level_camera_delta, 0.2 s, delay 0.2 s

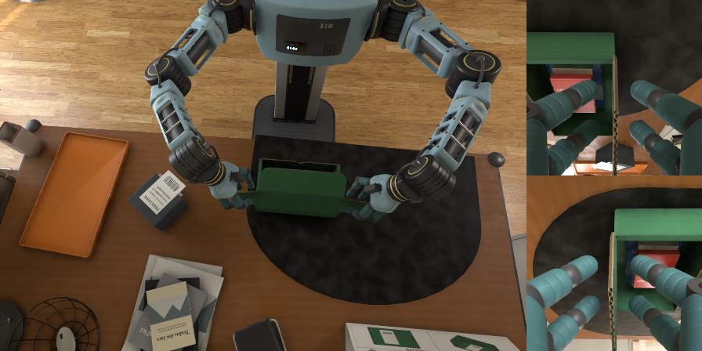R -65 806 244, 40 91 -6, 10 2 99, 24, tips 19 -20 131, 19 20 131, -19 20 131, -19 -20 131. L 222 806 218, -41 91 2, -9 -2 -100, 24, tips 19 20 131, 19 -20 131, -19 -20 131, -19 21 131. Base. Camera 980, -2 94 34, 100 2 0

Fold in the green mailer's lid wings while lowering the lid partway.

R500500500500500500501t500499501i500501500m500499500r500499500 L499500500500500500499i500499500m500500500r500500500
